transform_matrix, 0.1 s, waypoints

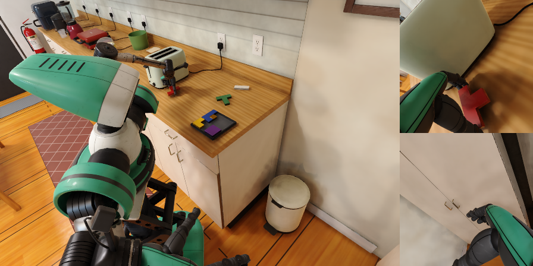R 361 -349 330, 65 68 -36, 69 -72 -12, 96, tips 15 -12 123, 21 106 124, 4 106 125, -13 107 122, -28 104 102. L 104 712 30, 1 0 -100, 40 -92 0, 85, tips 15 5 125, 24 -95 126, 7 -95 126, -10 -41 57, -21 -41 52. Base. Camera 380 -525 737, -9 75 -66, 99 2 -11
right matrix: 0.336 0.686 0.645 0.361 0.169 -0.718 0.676 -0.349 0.927 -0.118 -0.357 0.330; gripper: 0.096; thumb: 0.015 -0.012 0.123; index: 0.021 0.106 0.124; middle: 0.004 0.106 0.125; ring: -0.013 0.107 0.122; little: -0.028 0.104 0.102
left matrix: 0.918 0.396 0.006 0.104 0.396 -0.918 0.003 0.712 0.006 -0.001 -1.000 0.030; gripper: 0.085; thumb: 0.015 0.005 0.125; index: 0.024 -0.095 0.126; middle: 0.007 -0.095 0.126; ring: -0.010 -0.041 0.057; little: -0.021 -0.041 0.052
base: 0.000 0.000 0.000

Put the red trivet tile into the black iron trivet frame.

right matrix: 0.336 0.686 0.645 0.362 0.168 -0.718 0.676 -0.350 0.927 -0.119 -0.356 0.329
left matrix: 0.918 0.396 0.006 0.103 0.396 -0.918 0.001 0.713 0.006 0.001 -1.000 0.044; gripper: 0.071; thumb: 0.015 -0.007 0.127; index: 0.023 -0.087 0.126; middle: 0.007 -0.087 0.126
base: 0.000 -0.001 0.000
